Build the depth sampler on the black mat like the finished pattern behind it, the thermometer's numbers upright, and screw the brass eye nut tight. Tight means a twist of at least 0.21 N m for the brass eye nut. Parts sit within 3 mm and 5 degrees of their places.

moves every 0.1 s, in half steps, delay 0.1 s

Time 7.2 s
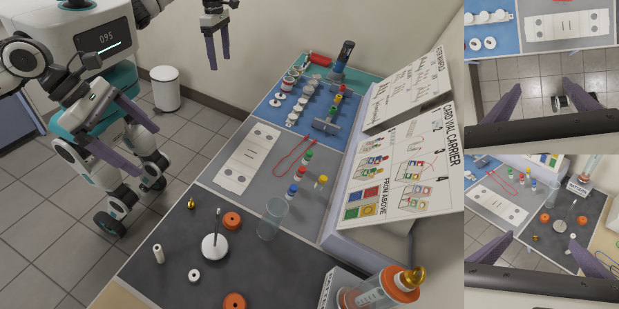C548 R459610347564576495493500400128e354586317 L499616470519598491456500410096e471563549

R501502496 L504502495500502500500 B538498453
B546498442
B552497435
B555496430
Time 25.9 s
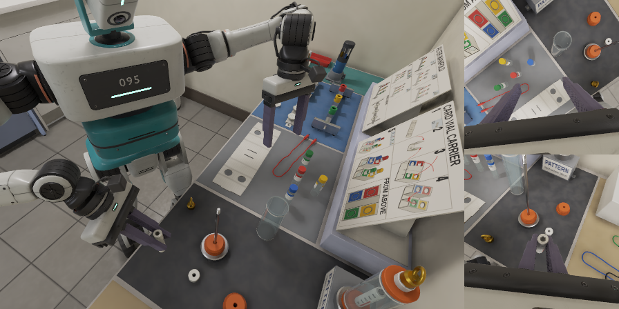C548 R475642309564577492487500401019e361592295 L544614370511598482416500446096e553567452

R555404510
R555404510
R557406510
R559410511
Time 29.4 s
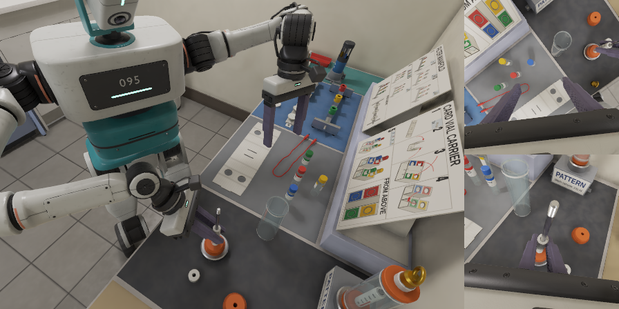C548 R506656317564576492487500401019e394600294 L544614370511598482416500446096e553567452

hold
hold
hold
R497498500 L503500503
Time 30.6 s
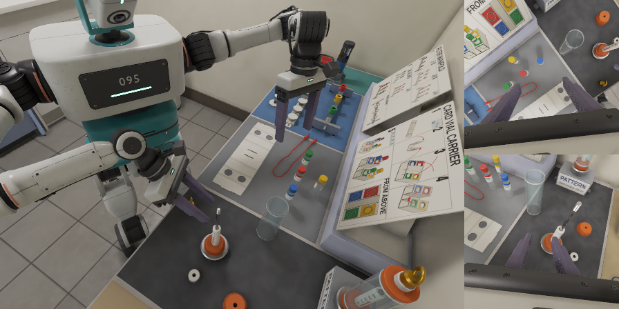C548 R499643334563576489482500402046e398593295 L552613375511598482416500446096e553571458

R580470548500506500540
R591474526500506500536
R592480503500504500500
R588486486501504498500
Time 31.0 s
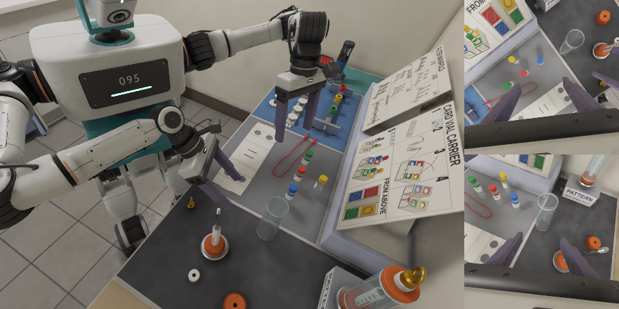C548 R516638341562577486479500402086e414590301 L552614375511598483416500446096e553571458

R587490475500504497500
R587490472498504499500
R582490473498504499500
R575490474
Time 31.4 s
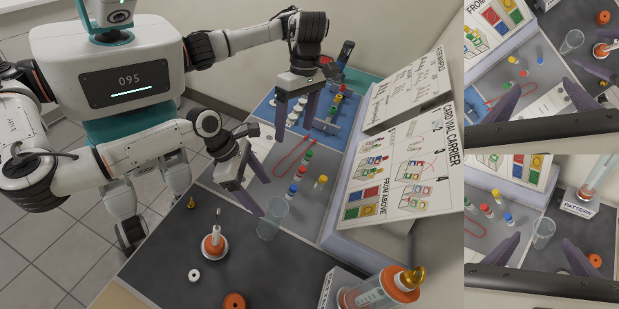C548 R537636335561577484475500403096e429589311 L552614375511598483416500446096e553571458

R557492480500502497500
R535496487
R516498493
hold
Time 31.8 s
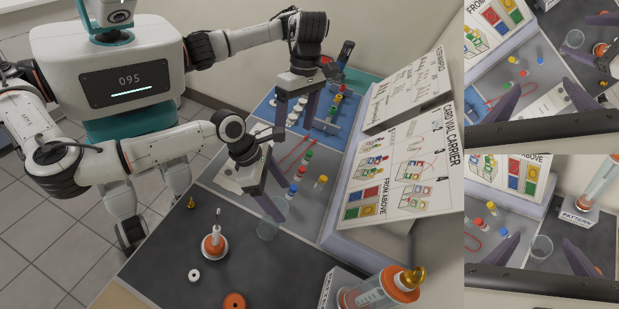C548 R545635332561577483474500403096e434589315 L552614375511598482416500446096e553571458

hold
hold
R501516498500500500485
R501536498
R500554500 L500500500
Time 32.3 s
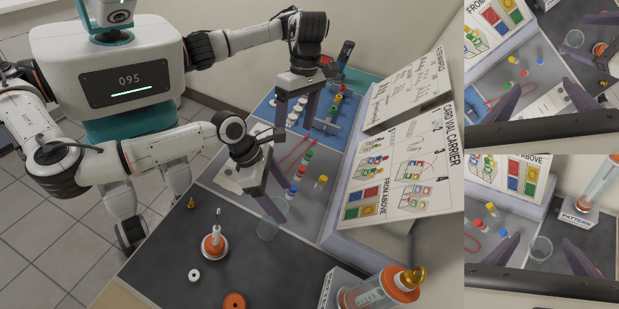C548 R546637332562577483474500403096e435591316 L552614375511598482416500446096e553571458

R500564500
R500566497
R501560498e499526502
R500544500e497516500
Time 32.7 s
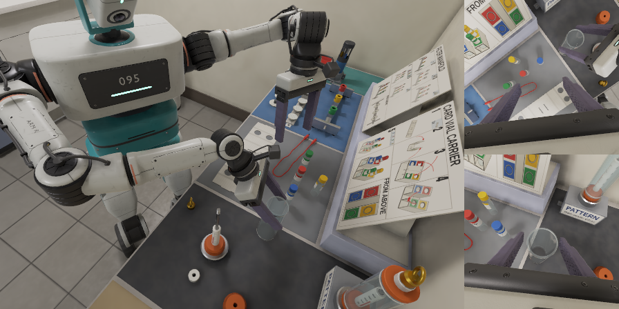C548 R546651332562577483474500403081e434598316 L552614375511598482416500446096e553571458

R499526502
R498512499
hold
hold
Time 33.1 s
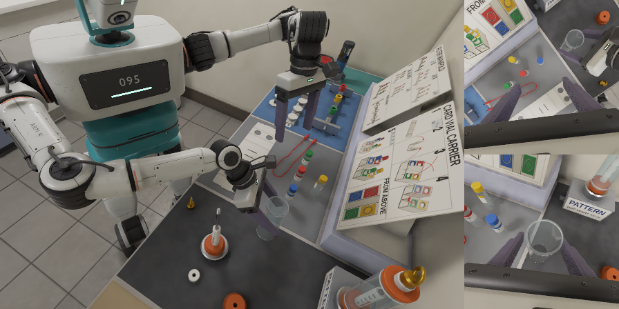C548 R546656332562577483474500403081e434599316 L552613375511598482416500446096e553571458

hold
R500500500500500500471
hold
hold
hold
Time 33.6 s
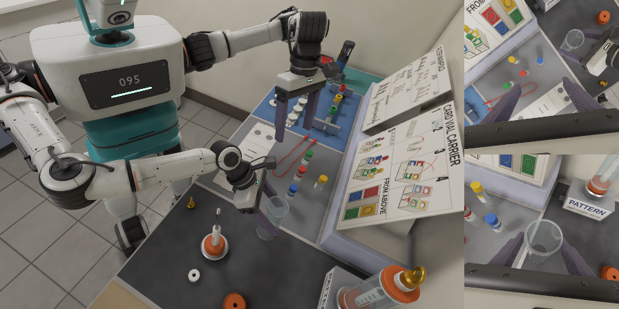C548 R546656332562577483474500403069e434599316 L552614375511598482416500446096e553571458

hold
hold
R500488500
R500468500500500500490
R498438499
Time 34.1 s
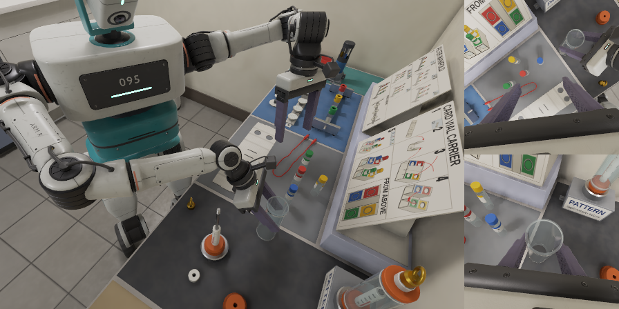C548 R546655332562577483474500403059e434599316 L552614375511598482416500446096e553571458

R491410495
R478394486
R463394473
R452400467
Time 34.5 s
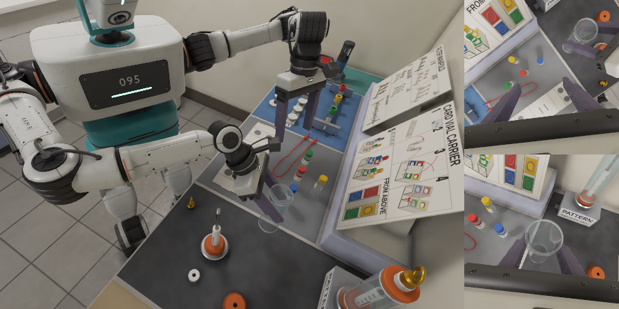C548 R543637330562577483474500403059e432590313 L552614375511598482416500446096e553571458

R446402464
R443400462
R443400462
R443404462
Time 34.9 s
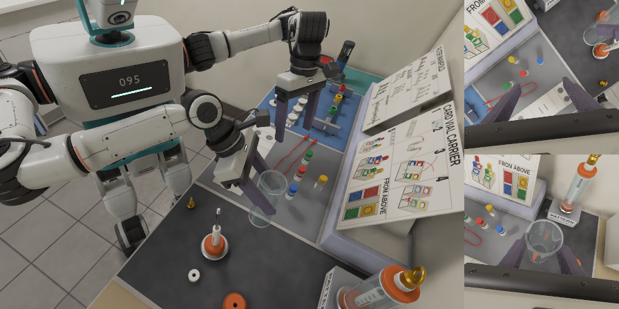C548 R532615323562577483474500403059e422579306 L552614375511598482416500446096e553571458

R442408463
R436426476
R426454491
R431480501
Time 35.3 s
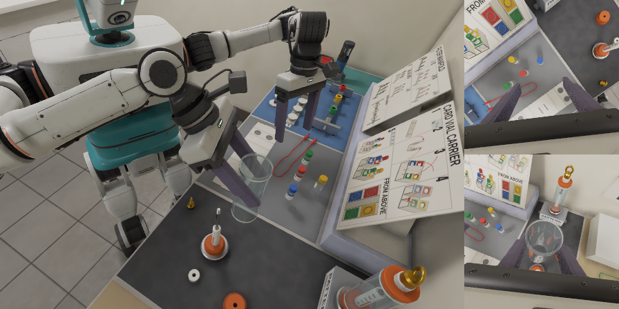C548 R519596316562577484474500403059e411571302 L552614375511598482416500446096e553571458

R447494507
R468502507
R487502502
hold
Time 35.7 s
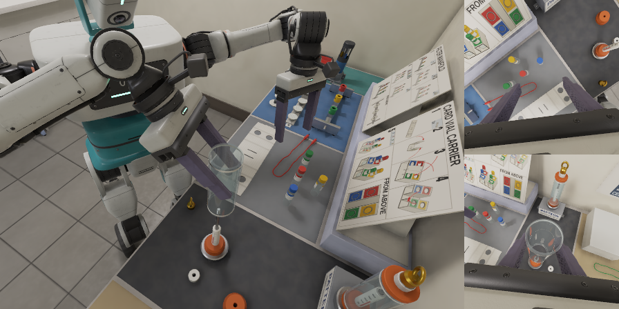C548 R506593317562577483474500403059e402570298 L552614375511598482416500446096e553571458

R500500500
hold
R500510500
R500530500
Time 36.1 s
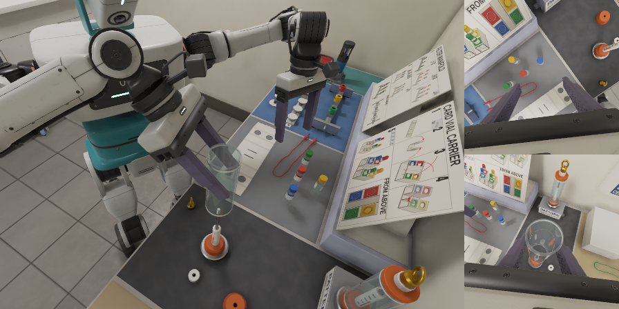C548 R506593317562577483474500403059e402570298 L552614375511598482416500446096e553571458

R501556498
R501582498
R502598501
R500606500e489548491
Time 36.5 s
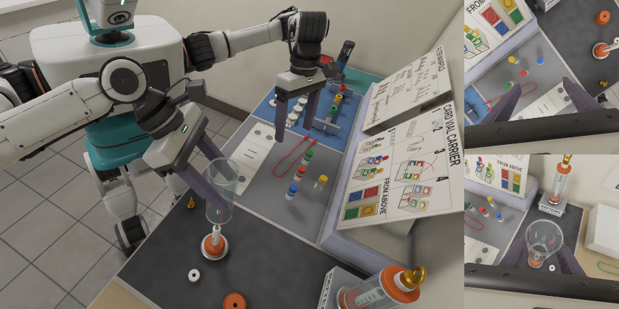C548 R507605317562577483474500403059e400577297 L552614375511598482416500446096e553571458

R500608500
R499608502
R499602502
R498588499
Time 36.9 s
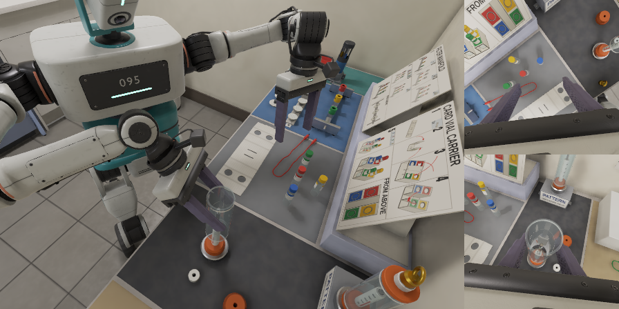C548 R507632317562577483474500403059e398592295 L552614375511598482416500446096e553572458

R500566500
R499540502
R499522502
R500516500
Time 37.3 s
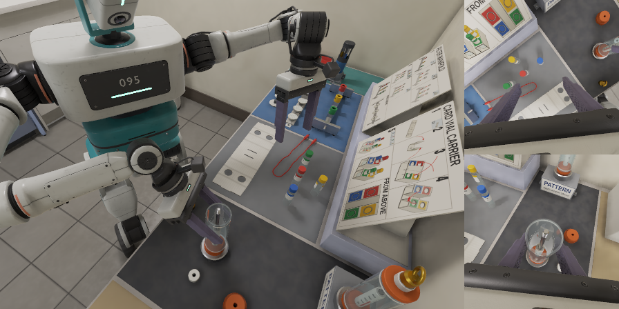C548 R507644317562577483474500403059e397597295 L552614375511598482416500446096e553572458

R500512500
R500510500
R500506500
hold
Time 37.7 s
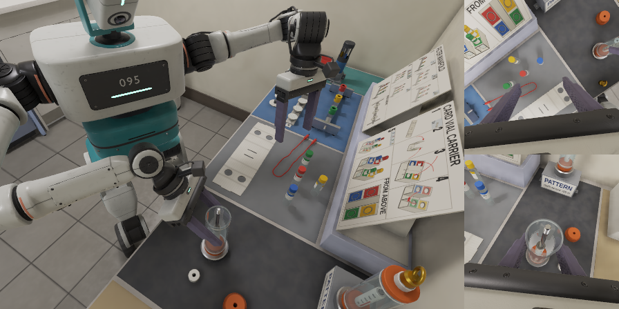C548 R507647317562577483474500403059e397599295 L552614375511598482416500446096e553572458

hold
hold
R500500500500500500527
hold
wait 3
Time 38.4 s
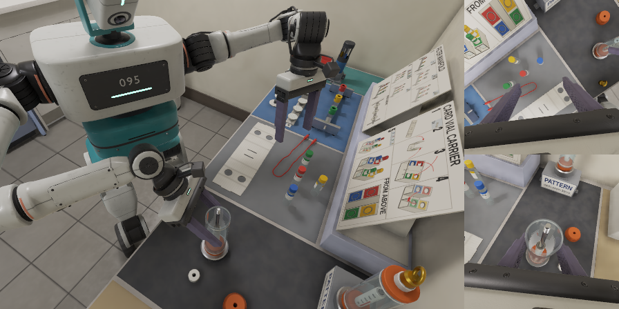C548 R507648317562577483474500403071e397599295 L552614375511598482416500446096e553572458

hold
R490498499
R473494501
R450490497500498500500e449486488
